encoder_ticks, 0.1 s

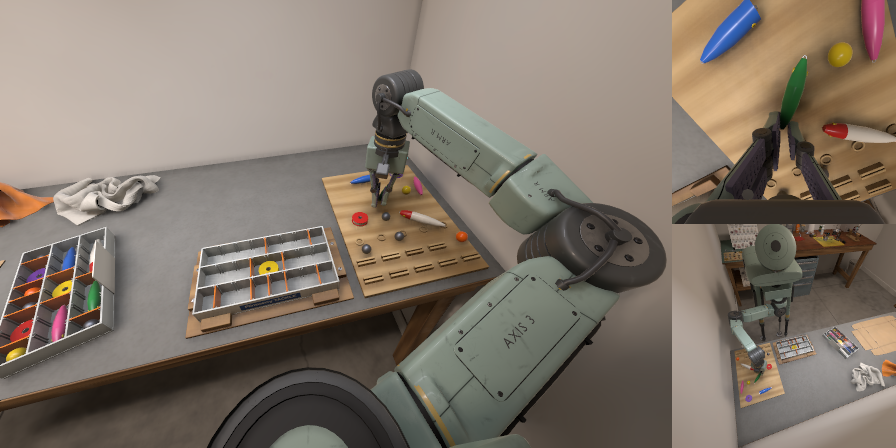R joints 77 101 -79 95 -78 100 -129, 681 -246 850, 0 0 -100, -51 -86 0, 9. Torso joints 531. Base. Head -14 46. Camera 234 -20 1261, 67 -17 -72, -24 -97 0
2927,3199,1152,3131,1164,3186,575,9,531,0,0,2048,1888,2572

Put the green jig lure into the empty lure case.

2921,3229,1180,3143,1200,3205,639,6,531,0,0,2048,1889,2571
